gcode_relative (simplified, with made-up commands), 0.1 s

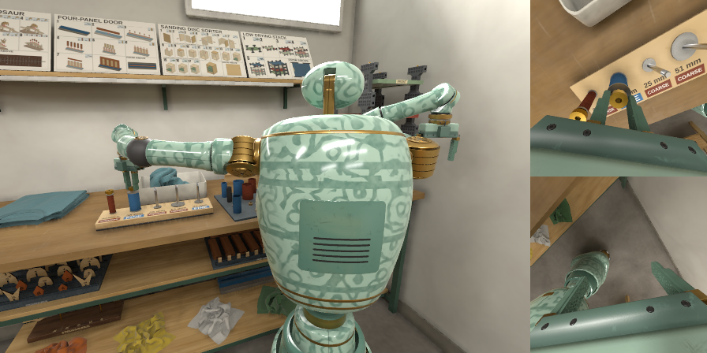R 318 -418 267, 0 0 -100, 0 -100 0, 110. L 326 746 137, -1 0 -100, -29 -96 0, 29. Base. Camera -638 124 445, 96 7 -26, 7 -100 -1

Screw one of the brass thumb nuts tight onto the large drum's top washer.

T2 G91 G1 X0.3 Y0.2 Z-0.1 A0.0 B0.0 C-12.1 S19.9
